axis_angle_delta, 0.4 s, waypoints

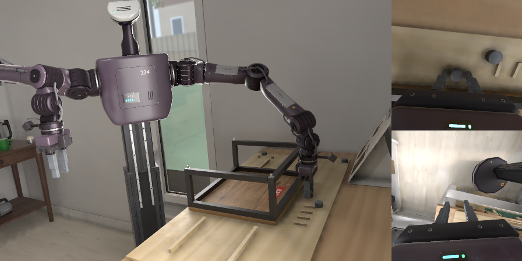R 411 -312 274, 0 0 -100, -85 52 0, 34. L 454 554 25, 0 0 -100, 65 -76 0, 46. Base. Camera 1460 -205 564, -93 30 -21, 33 94 -9

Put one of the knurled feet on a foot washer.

right position: 0.0 0.0 0.0
left position: 0.0 0.0 0.0; rotation: -0.08 0.11 -0.99 0.5; gripper: 0.6
base: 0.0 0.0 0.0
